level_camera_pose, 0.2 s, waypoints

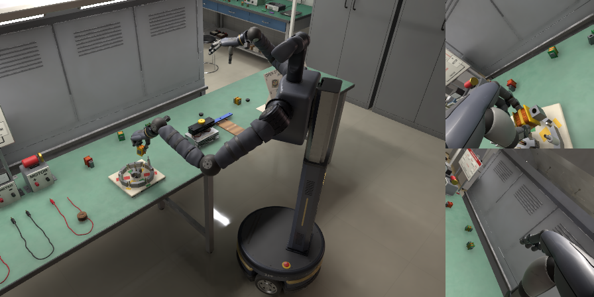R -7 752 1866, -40 90 16, -91 -41 8, 96, tips 15 -12 123, 21 106 124, 4 106 125, -13 107 122, -28 104 102. L -398 1064 1460, -15 99 5, 89 16 -42, 14, tips 15 -27 124, 15 -66 125, 6 -45 62, -10 -43 56, -22 -42 51. Base. Camera 1997, 0 59 81, 100 -1 0
R498688716460590516409459508096t500500500i500500500m500500500r500500500l500500500 L400766615485599505589516458014t500500500i500500500m500500500r500500500l500500500 B500500500

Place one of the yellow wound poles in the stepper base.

R498688716460590515409459508096 L396775613500600501597500475000t505461482i507537481m500501501r500501500l501501501
